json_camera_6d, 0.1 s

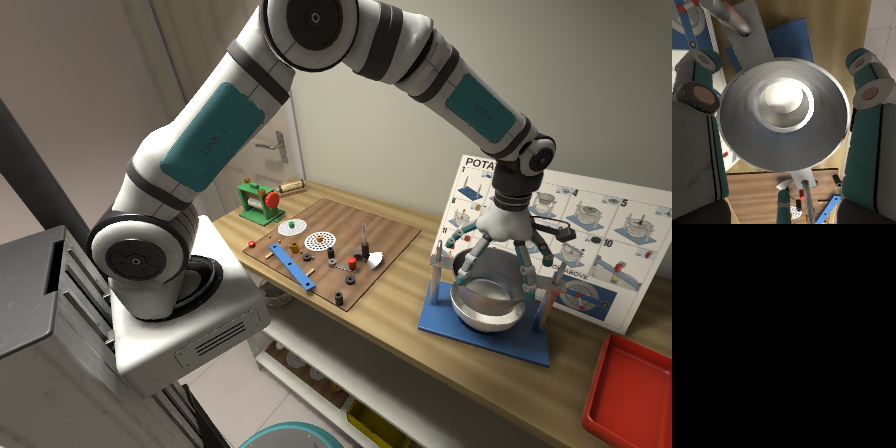R 344 85 651, 10 83 56, -99 1 16, 158, tips 0 -102 139, 97 -32 139, 60 82 139, -60 82 139, -97 -31 139. Base. Camera 1650, -10 -82 -56
{"arm": {"position": [0.344, 0.085, 0.651], "rotation": [-0.125, 0.564, -0.816, -0.987, 0.009, 0.158], "gripper": 0.158, "thumb": [0.000, -0.102, 0.139], "index": [0.097, -0.032, 0.139], "middle": [0.060, 0.082, 0.139], "ring": [-0.060, 0.082, 0.139], "little": [-0.097, -0.031, 0.139]}, "base": [0.000, 0.000, 0.000]}

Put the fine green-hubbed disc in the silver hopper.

{"arm": {"position": [0.334, 0.044, 0.629], "rotation": [-0.125, 0.564, -0.816, -0.987, 0.009, 0.158], "gripper": 0.158, "thumb": [0.000, -0.102, 0.139], "index": [0.097, -0.032, 0.139], "middle": [0.060, 0.083, 0.139], "ring": [-0.060, 0.082, 0.139], "little": [-0.097, -0.031, 0.139]}, "base": [0.000, 0.000, 0.000]}
